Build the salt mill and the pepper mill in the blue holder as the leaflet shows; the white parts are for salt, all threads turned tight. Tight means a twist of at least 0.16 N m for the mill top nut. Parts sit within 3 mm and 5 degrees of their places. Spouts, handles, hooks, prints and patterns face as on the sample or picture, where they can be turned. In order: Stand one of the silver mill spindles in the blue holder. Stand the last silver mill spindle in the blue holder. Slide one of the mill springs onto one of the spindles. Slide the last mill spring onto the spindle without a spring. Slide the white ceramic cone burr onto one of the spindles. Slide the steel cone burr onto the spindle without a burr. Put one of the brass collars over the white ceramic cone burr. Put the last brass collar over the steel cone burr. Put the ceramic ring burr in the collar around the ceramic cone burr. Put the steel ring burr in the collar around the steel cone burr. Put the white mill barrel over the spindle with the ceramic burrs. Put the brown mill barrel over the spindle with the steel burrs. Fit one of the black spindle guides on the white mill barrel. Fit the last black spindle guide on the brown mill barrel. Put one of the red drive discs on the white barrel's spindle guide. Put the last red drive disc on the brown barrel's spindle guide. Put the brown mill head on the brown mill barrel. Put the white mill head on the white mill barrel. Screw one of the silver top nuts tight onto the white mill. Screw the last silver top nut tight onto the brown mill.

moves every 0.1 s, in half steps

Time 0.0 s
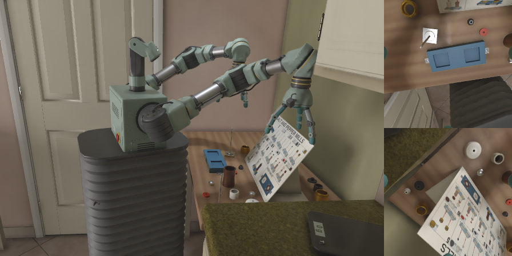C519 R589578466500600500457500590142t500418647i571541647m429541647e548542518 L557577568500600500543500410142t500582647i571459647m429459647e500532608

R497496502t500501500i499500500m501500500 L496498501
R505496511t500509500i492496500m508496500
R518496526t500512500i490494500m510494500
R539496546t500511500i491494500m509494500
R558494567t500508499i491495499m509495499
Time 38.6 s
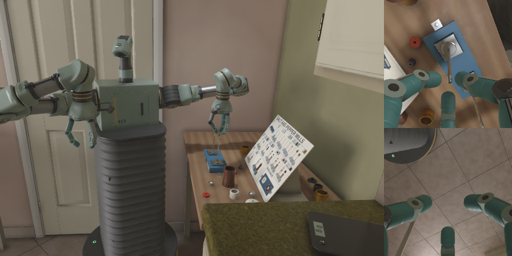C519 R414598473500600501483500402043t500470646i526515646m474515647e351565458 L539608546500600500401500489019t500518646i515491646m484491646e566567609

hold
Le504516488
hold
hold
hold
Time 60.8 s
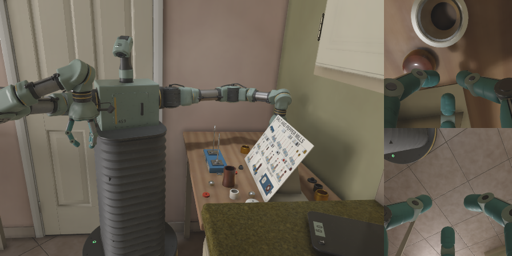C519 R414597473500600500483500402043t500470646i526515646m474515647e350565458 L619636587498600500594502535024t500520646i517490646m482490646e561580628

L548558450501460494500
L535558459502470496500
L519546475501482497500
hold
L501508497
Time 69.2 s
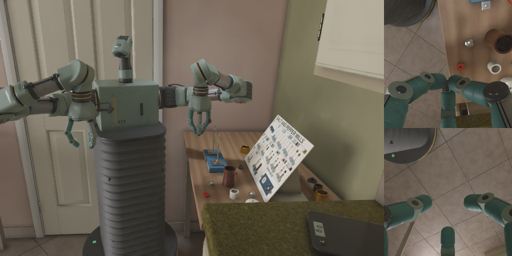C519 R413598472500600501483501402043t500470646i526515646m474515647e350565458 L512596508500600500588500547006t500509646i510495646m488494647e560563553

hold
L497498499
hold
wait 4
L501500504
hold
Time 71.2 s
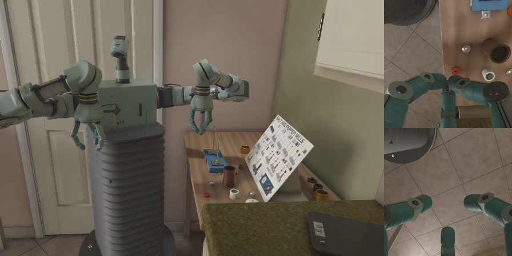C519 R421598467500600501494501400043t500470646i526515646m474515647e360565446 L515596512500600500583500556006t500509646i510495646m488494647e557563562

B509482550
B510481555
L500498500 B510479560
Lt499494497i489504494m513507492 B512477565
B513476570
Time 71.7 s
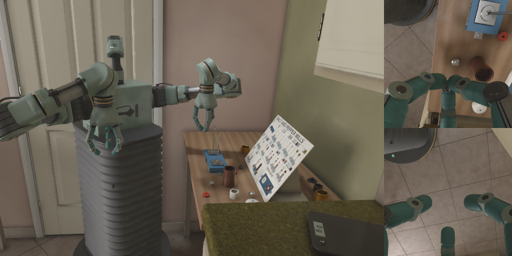C519 R437598459500600500515500401043t500470646i526515646m474515647e382565425 L519596523500600500569500572006t500509646i510495646m488494647e550563580

B513475573
B514474576
B515472579
B515471583
B515471585
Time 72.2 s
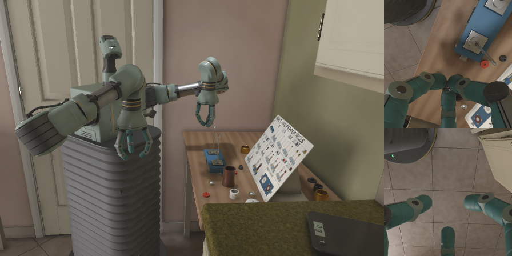C519 R461598454500600500542501409043t500470646i526515646m474515647e417565406 L522596538500600500546500589006t500509646i510495646m488494647e535563602

B516471586
B517470587
B517469588
B516469588
B516470587
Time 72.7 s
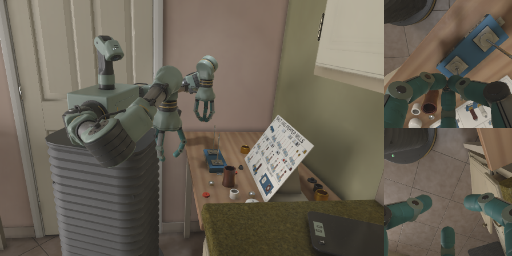C519 R488598456499600500568501427043t500470646i526515646m474515647e462565397 L519596556500600500516500599006t500509646i510495646m488494647e512563620

B516470587
B516471586
Lt499494497i490503495m513508492 B516471585
B515472582
B515472579
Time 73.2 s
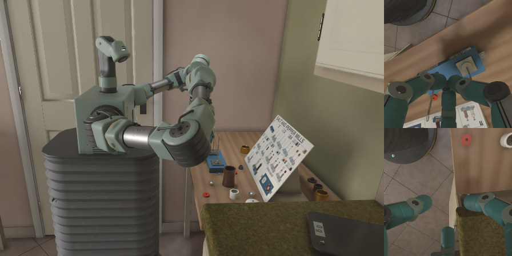C519 R510598466499600500586501449043t500470646i526515646m474515647e506565403 L512596570500600500487500599006t500509646i510495646m488494647e484563630

B514473576
B513475573
B512476569
B512477565
B511479561
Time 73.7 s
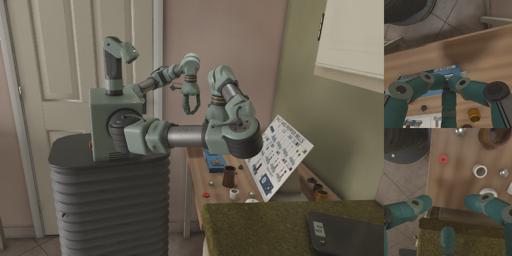C519 R530598481499600500597501476043t500470646i526515646m474515647e540565418 L502596582500600500459500591006t500509646i510494646m488494647e460563632

Lt499494497i491504495m514506492 B510481556
B509483550
B508484544
B507486538
B505488533
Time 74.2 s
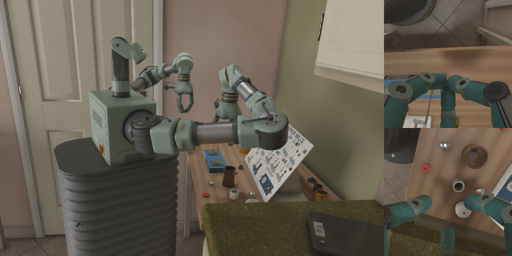C519 R539598494499600500600501494043t500470646i526515646m474515647e561565433 L494596587500600500444500583006t500509646i510495646m488494646e444563629

B504491527
B503493521
B503495514
B501497507
hold
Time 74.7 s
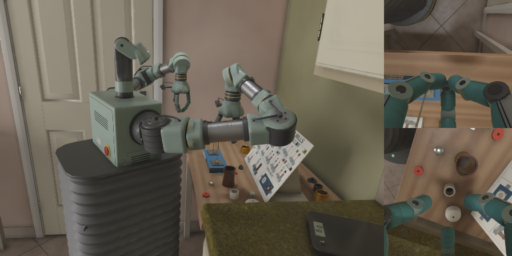C519 R542598499499600500600501501043t500470646i526515646m474515647e568565439 L490596589500600500438500579006t500509646i510495646m488494646e438563627

hold
hold
hold
hold
L514488495
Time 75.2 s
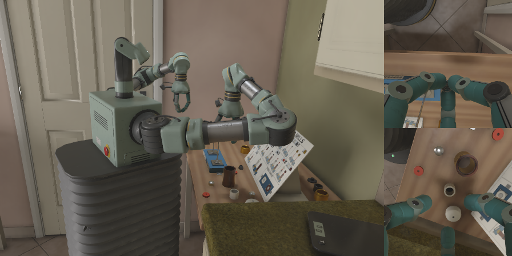C519 R542598499499600500600501501043t500470646i526515646m474515647e567565439 L490596589500600500438500579006t500509646i510495646m488494646e438563627

L529478490
L561478480500502500500
L590486472500504500500
L613500467t499494497m513508493
L624512466502504499500
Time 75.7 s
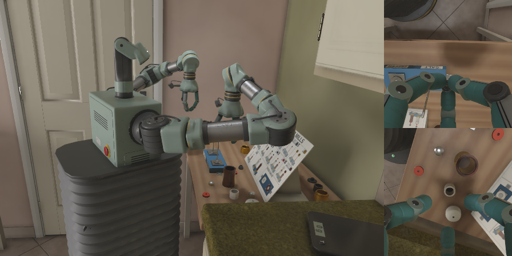C519 R542598499500600500600500501043t500470646i526515646m474515647e567565439 L503594585499600500439500580006t500509646i510495646m488494646e449559622

L628522464502504499500
L626528465
L620534467501504497500
L611538468
L588542474
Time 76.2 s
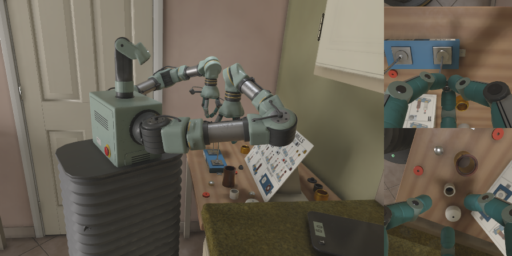C519 R542598498499600500600501501043t500470646i526515646m474515647e567565439 L529600579499600500442500581006t500509646i510495646m488494647e470560611

L564540480
L535528491
hold
hold
L497498499t499494497i491503496m514508492
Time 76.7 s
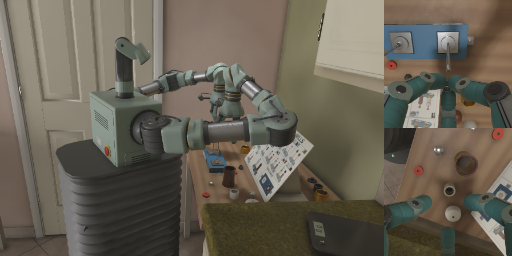C519 R542598498499600500600501501043t500470646i526515646m474515647e567565439 L538605576500600500442500581006t500509646i510495646m488494647e476564606

Lt499494497
Lt499494497
L496498501
L491500501498500501500
L487502502
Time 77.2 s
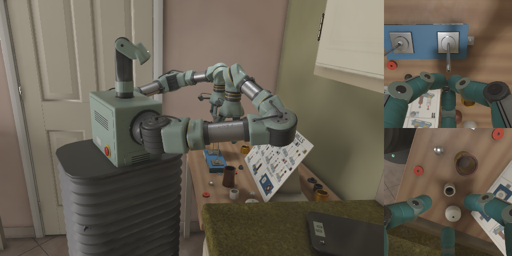C519 R542598498499600500600501501043t500470646i526515646m474515647e567565439 L537605576500600500442500581006t500509646i510495647m488494647e476564606

L484502501
L484504501
L484504501
L487506502
L491508501
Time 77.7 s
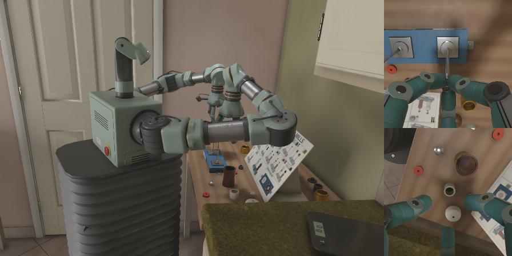C519 R542598498499600500600501501043t500470646i526515646m474515647e567565439 L535607576500600500442500581006t500509646i510495647m488494647e475565608

L493508500
L496508501
L497506499
L497506499
L497506499
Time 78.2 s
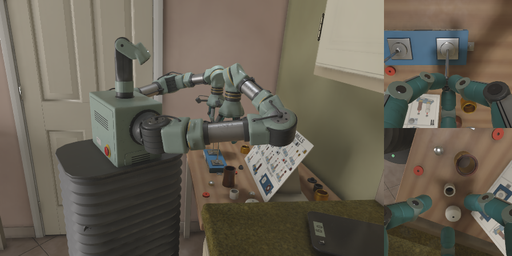C519 R542598498499600500600501501043t500470646i526515646m474515647e567565439 L535609576500600500442500581006t500509646i510495647m488494647e474567608

L497506499
L497504499
hold
hold
hold
L496518501
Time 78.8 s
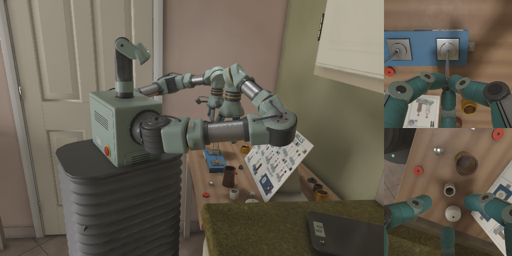C519 R542598498499600500600501501043t500470646i526515646m474515647e567565439 L535610576500600500442500581006t500509646i510495647m488494647e475567609

L494540502501502497500
L495556503493502493500
L493558505484500487500
L493558505472500480500
L492556506466500475500e452612535
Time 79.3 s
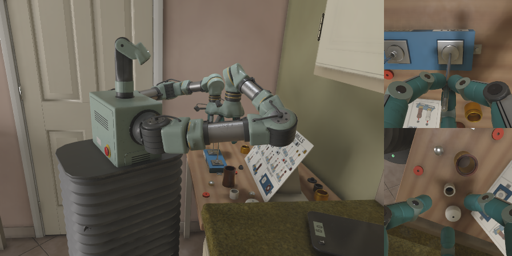C519 R542598498499600500600501501043t500470646i526515646m474515647e567565439 L535620577505600493442509581006t500509646i510495647m488494647e471578613

L493554507462500473500
L493554507462500473500t499494497
L495556506466500475500
L493560505471500479500
L494564502480500485500
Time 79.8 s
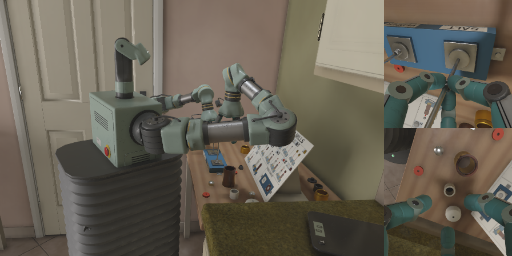C519 R542598498499600500600501501043t500470646i526515646m474515647e567565439 L534631577523592469447539575006t500508646i510494647m488494647e459601618

L496564501
L497558499
L499544498
L497528499
hold
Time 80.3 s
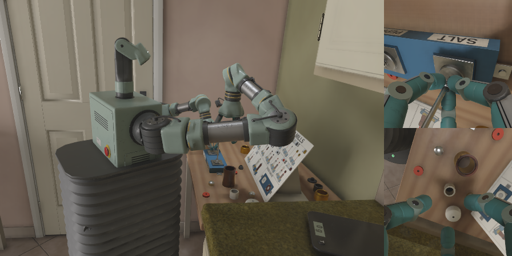C519 R542598498499600500600501501043t500470646i526515646m474515647e567565439 L534642577526590464449544573006t500508645i510494647m488494647e454610617

hold
Lt499495498i490505495m514507492
Lt499495498
Lt499495498
R499494496500502500500i499500500m502499500 Lt499498498i495503497m507504496
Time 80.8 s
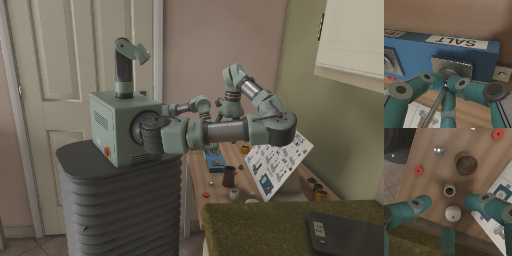C519 R542598498499600500600501501043t500470646i526515646m474515647e567565439 L534643577526590464448544573006t500508645i510494647m488493647e454611617

R503488486500504500500t500509498i489494496m512493496 L499496498t500500499i499500500m500501500
R512492468500512500500t500503500i497499500m503498500 L499496498498500501500t500502500i501499500m499500500
R522506447500520500500t500508498i490494497m510494496 L499494498t500503501i503498500m498499500
R531528428500530500500t500517493i479488489m521488488 L499494498t500504500i504498499m497498499
R536546415500536500500t500499501i502501501m497502501 L499492498t500509501i506497500m495497499
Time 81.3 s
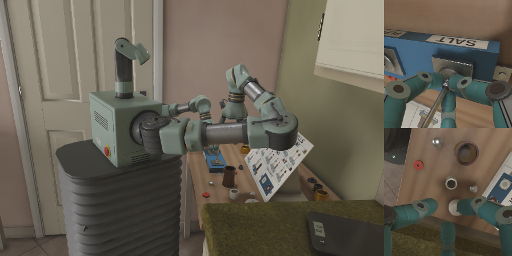C519 R545598492499600500600501491017t500481644i514508643m487507642e566566430 L534643577525590464448544573012t500511645i513492647m485492647e455610617

R538560411500540500500t500493503 L499480498t500509501m497498500
R538568411499540498500 L497458499t500508501i503498500
R535572416499540498500i507504503 L497426499t500505501
R532574420499536498500 L496396501t500501501m501500500
R527570433500528500500 L498374501
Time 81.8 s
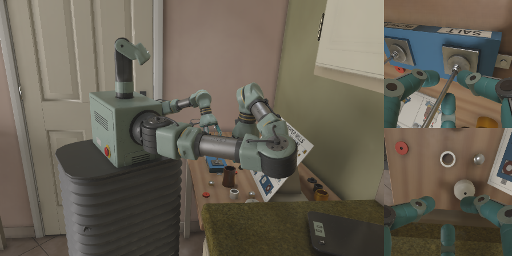C519 R553612474499600500593501464035t500474647i522513647m478512646e558576408 L534633577525590464448544573024t500521647i517490647m482490647e456605618

R519562450 L497364499t500499500
R510546469500508500500 L497368499
R504526485 L497382499500500500500
L488404503501500502500
L470428509504500502500
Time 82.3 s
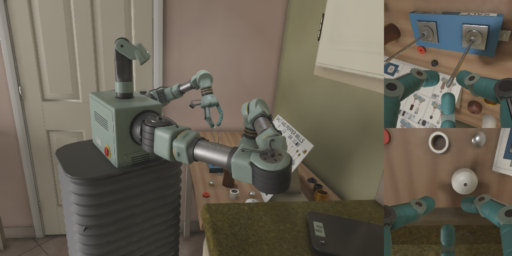C519 R557622467499600500590501457035t500474647i522513647m478512646e553580399 L534608577525590464448544573023t500520647i517490647m483490647e460588619

L441448516508500504500
L409462526512500507500
L383470531515500511500
L369478536519500514500
L365484536519500514500e418472532
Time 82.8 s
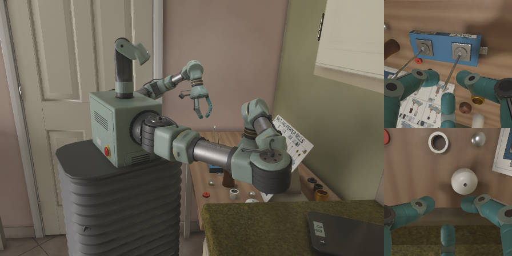C519 R557622467499600500590501457035t500474647i522513647m478512646e553580399 L519601581521593470446537576023t500520647i517490647m483490647e449579625

Re503504505 L365488536519500514500e411474529
L365494536519500514500
L365498536520500515500
L365500536520500515500
L364504535518500516500
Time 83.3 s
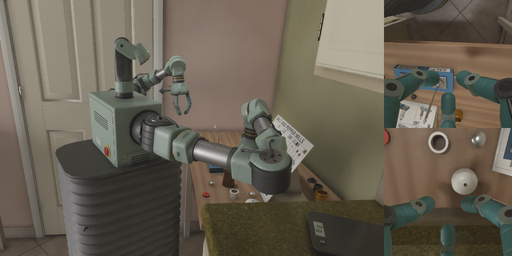C519 R557622467499600500590501457035t500474647i522513647m478512646e553580399 L490599590512598485443519580023t500520647i517490647m483490647e430574630

L364510535518500516500
L365514536520500515500
R497498499 L369520536519500514500
L374528535515500511500
L391536528
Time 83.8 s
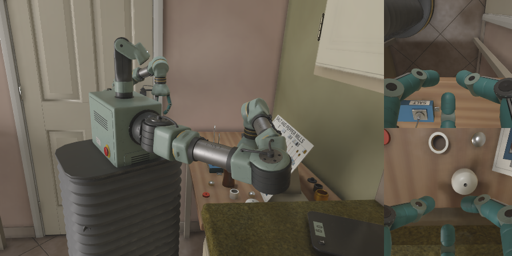C519 R556622467499600500590501457035t500474647i522513647m478512646e553580399 L462603598502600498442502581023t500520647i517490647m483490647e405571631

L419542519
L449538511
L475524505
hold
hold
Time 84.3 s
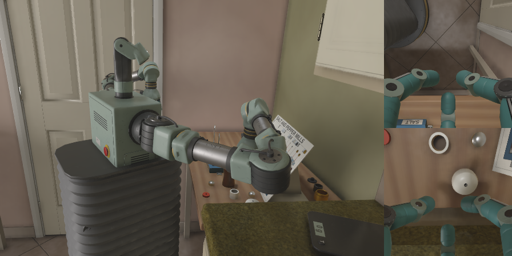C519 R556622467499600500590501457035t500474647i522513647m478512646e553580399 L452610601500600500442500582023t500520647i517490647m483490647e392575629

hold
hold
B500500501
B500500508
B501500521
B501500537
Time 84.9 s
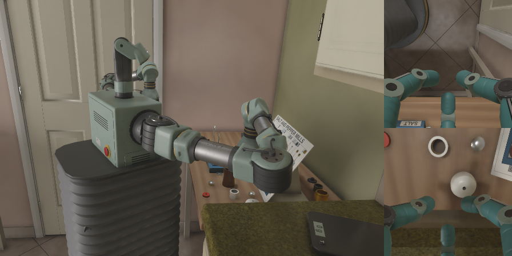C519 R557622470499600500591501459035t500474647i522513647m478513646e555580402 L449610601500600500440500580023t500520647i517490647m483490647e388575628

B502499550
B502499561
B502499569
B502500574
B503499574
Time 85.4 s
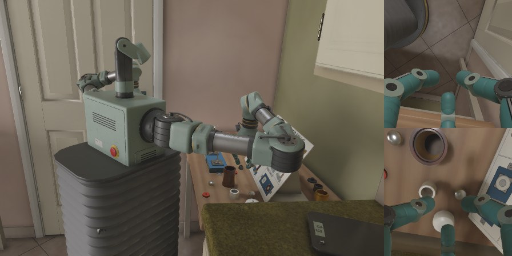C519 R560622498499600500598501481035t500474647i522513647m478513646e573580431 L425610601500600500424500564023t500520647i517490647m483490647e360575613

B503499570
B502499563
B502500554
B501500542
B501500527
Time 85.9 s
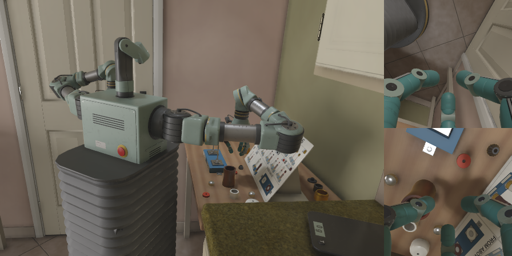C519 R556622524499600500600501503035t500474647i522513647m478513646e584580462 L402610596500600500411500546023t500520647i517490647m483490647e336575594

B500500511
hold
hold
R502464499500504500500 B500500501
R506428501500508500500
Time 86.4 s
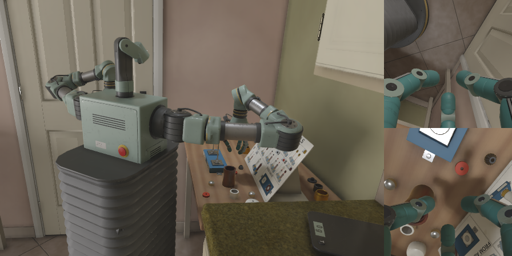C519 R556621527499600500600501504035t500474647i522513647m478513646e584580465 L400610595500600500411500545023t500520647i517490647m483490647e334575592

R515392504500516500500
R526376506500522500500
R541372506500528500500e495430518
R556374508500532500500e491418511
R572382506500534500500e486412497
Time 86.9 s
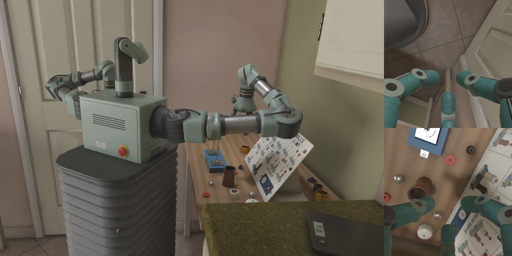C519 R562598528499600500599501489035t500474647i522513647m478513646e584569469 L400610595500600500410500545023t500520647i517490647m483490647e334575592

R584390506500536500500e481408494
R599402503501536497500e477408487
R610412498501536497500e473412489
R620428488501536497500e473422489
R626442479501534497500e477438494
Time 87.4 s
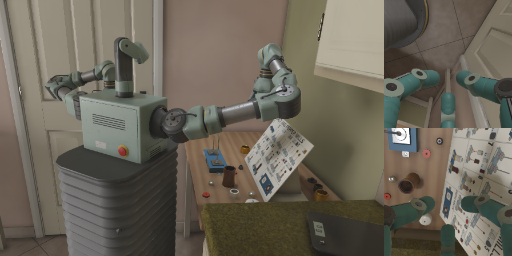C519 R582579529499600500594501465035t500474647i522513647m478513646e579551466 L400610595500600500410500545023t500520647i517490647m483490647e334575592

R630460467501534497500
R630478457501534497500
R627496445499536498500
R622510434499534498500
R612526423499534498500
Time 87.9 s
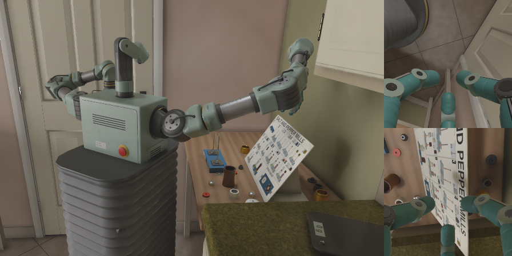C519 R608574521498600500582501443035t500474647i522513647m478513646e577545465 L400610595500600500410500545023t500520647i517490647m483490647e334575592

R602538416501534497500
R589552408499534498500
R579560403499536498500
R568568401499536498500
R558576400499536498500
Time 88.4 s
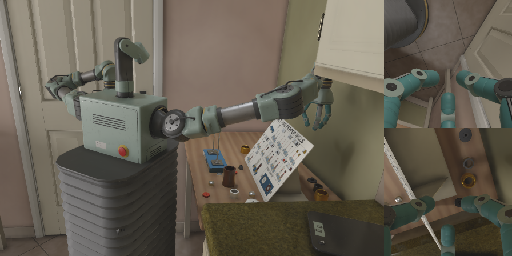C519 R627585503499600501566501425035t500474647i522513647m478513646e579552459 L400610595500600500410500545023t500520647i517490647m483490647e334575592

R548582400499534498500
R539588401499534498500
R531594404499534498500
R525600408499534498500
R518604413499534498500
